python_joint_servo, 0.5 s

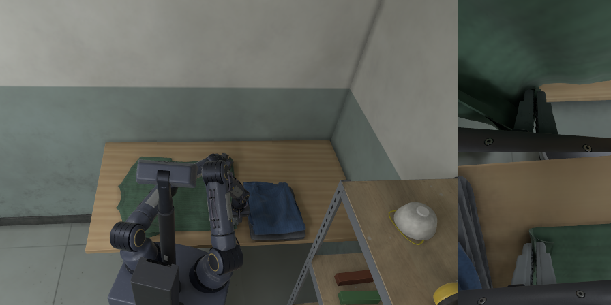R joints -41 54 -55 116 43 33 -55, 410 -198 30, 0 0 -100, -32 95 0, 4. L joints -8 100 57 21 82 -30 -158, 819 -80 35, 73 -27 -62, 35 94 0, 3. Torso joints 518. Base. Camera -716 -264 1603, 71 9 -70, 20 -98 8
right.servo_j([-0.716, 0.951, -0.952, 2.018, 0.743, 0.575, -0.957])
right.gripper.move(0.004)
left.servo_j([-0.134, 1.737, 1.002, 0.366, 1.431, -0.515, -2.760])
left.gripper.move(0.003)
torso.move(0.518)
base.move(0.000, 0.000, 0.000)

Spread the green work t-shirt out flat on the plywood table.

right.servo_j([-0.716, 0.952, -0.953, 2.018, 0.743, 0.576, -0.955])
right.gripper.move(0.000)
left.servo_j([-0.139, 1.739, 1.007, 0.355, 1.437, -0.517, -2.772])
left.gripper.move(0.035)
